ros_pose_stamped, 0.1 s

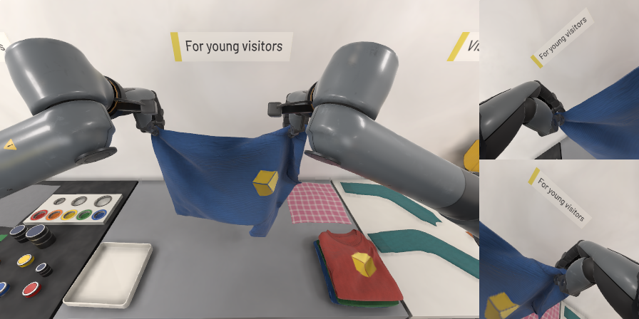R 540 -120 1261, 33 -1 -94, 94 1 33, 0, tips 16 44 121, 24 57 124, 6 56 124, -13 51 121. L 540 194 1266, 35 0 -94, -94 0 -35, 0, tips 16 -45 121, 24 -57 124, 6 -56 123, -13 -52 121. Base. Head 0 35. Camera 138 0 1466, 82 0 -57, 0 -100 0
right_pose: {position: {x: 0.5405, y: -0.1196, z: 1.2606}, orientation: {x: 0.695, y: 0.698, z: 0.117, w: 0.123}}
right_gripper: {position: 0.0000}
right_thumb: {thumb_x: 0.0165, thumb_y: 0.0443, thumb_z: 0.1205}
right_index: {index_x: 0.0244, index_y: 0.0570, index_z: 0.1241}
right_middle: {middle_x: 0.0056, middle_y: 0.0564, middle_z: 0.1243}
right_ring: {ring_x: -0.0129, ring_y: 0.0511, ring_z: 0.1210}
left_pose: {position: {x: 0.5402, y: 0.1942, z: 1.2665}, orientation: {x: -0.696, y: 0.696, z: -0.124, w: 0.127}}
left_gripper: {position: 0.0000}
left_thumb: {thumb_x: 0.0156, thumb_y: -0.0448, thumb_z: 0.1207}
left_index: {index_x: 0.0244, index_y: -0.0571, index_z: 0.1244}
left_middle: {middle_x: 0.0056, middle_y: -0.0557, middle_z: 0.1234}
left_ring: {ring_x: -0.0130, ring_y: -0.0521, ring_z: 0.1207}
base: {forward: 0.0000, left: 0.0000, turn_left: 0.000}
head: {pan: 0.001, tilt: 0.612}

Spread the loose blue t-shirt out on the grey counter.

right_pose: {position: {x: 0.5405, y: -0.1196, z: 1.2609}, orientation: {x: 0.695, y: 0.698, z: 0.117, w: 0.123}}
right_gripper: {position: 0.0003}
right_thumb: {thumb_x: 0.0218, thumb_y: 0.0697, thumb_z: 0.1067}
right_index: {index_x: 0.0225, index_y: 0.0384, index_z: 0.1159}
right_middle: {middle_x: 0.0056, middle_y: 0.0465, middle_z: 0.1198}
right_ring: {ring_x: -0.0130, ring_y: 0.0510, ring_z: 0.1210}
left_pose: {position: {x: 0.5402, y: 0.1941, z: 1.2662}, orientation: {x: -0.696, y: 0.696, z: -0.124, w: 0.127}}
left_thumb: {thumb_x: 0.0211, thumb_y: -0.0712, thumb_z: 0.1061}
left_index: {index_x: 0.0224, index_y: -0.0369, index_z: 0.1151}
left_middle: {middle_x: 0.0056, middle_y: -0.0481, middle_z: 0.1198}
left_ring: {ring_x: -0.0131, ring_y: -0.0520, ring_z: 0.1208}
head: {pan: 0.001, tilt: 0.614}
